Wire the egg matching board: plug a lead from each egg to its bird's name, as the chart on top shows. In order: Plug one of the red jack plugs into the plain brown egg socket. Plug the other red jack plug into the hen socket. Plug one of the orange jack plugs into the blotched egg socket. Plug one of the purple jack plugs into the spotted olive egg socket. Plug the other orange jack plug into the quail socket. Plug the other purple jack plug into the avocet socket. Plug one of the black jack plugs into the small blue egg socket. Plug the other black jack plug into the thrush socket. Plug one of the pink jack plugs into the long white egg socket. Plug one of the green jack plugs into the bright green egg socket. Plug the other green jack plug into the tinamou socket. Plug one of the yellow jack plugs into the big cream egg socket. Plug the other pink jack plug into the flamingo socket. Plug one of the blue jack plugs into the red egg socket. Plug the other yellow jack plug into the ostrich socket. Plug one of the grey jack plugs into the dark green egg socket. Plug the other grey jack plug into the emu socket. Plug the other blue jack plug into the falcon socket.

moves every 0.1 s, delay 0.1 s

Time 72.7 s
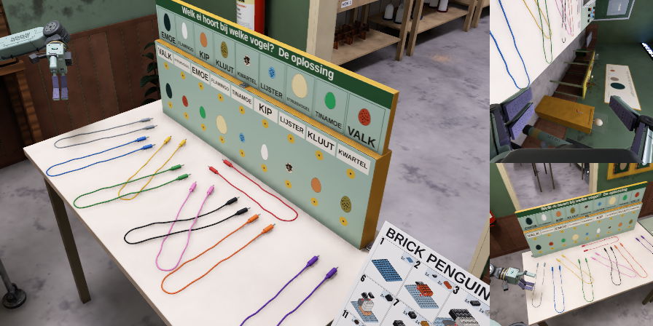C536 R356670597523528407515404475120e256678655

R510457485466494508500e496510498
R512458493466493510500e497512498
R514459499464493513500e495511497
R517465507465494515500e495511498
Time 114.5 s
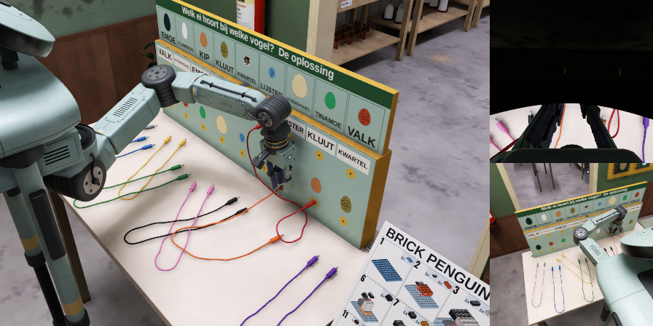C536 R529709517513599511565500424026e445656561

R516498453499497501500e533497475
R515503448499497501500e535500472
R513506448499497501500e533502471
R512508449499497501500e531503470
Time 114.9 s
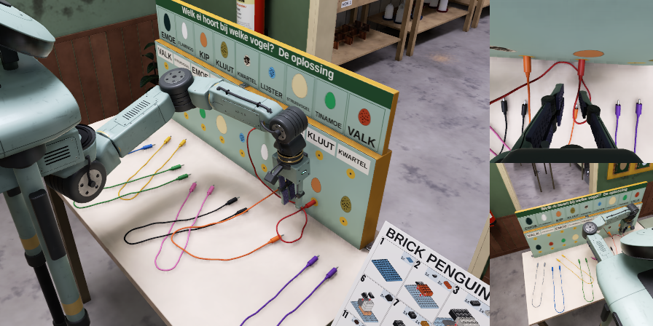C536 R536708497511599510568500427026e458654550

R510510449499497501500e529504469
R509512450499497501500e526504469
R509514449498498501500
R508516456498498500500
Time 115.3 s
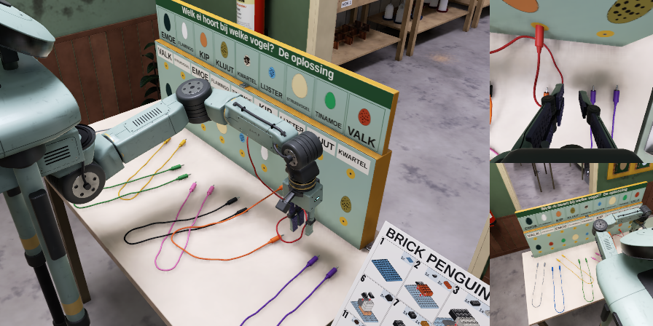C536 R540713475508599510571501430026e471655537

R507518464499498500500
R504517478
R502514489
R501508497
